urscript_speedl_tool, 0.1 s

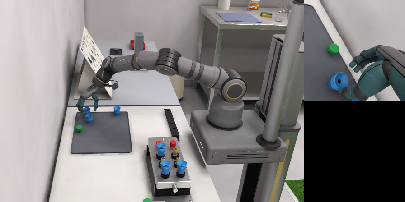R -236 741 1363, 0 100 0, -89 0 -46, 42, tips 12 12 104, 20 67 106, 6 66 106. Base. Camera 812, 2 45 89, 100 -5 0

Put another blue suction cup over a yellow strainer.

speedl(in_tool([-0.009, -0.001, 0.064, 0.00, 0.00, 0.00]), a=5)
rq_move(123)
set_thumb([0.000, 0.000, 0.000])
set_index([0.000, 0.000, 0.000])
set_middle([0.000, 0.000, 0.000])
set_base([0.000, 0.000, 0.00])
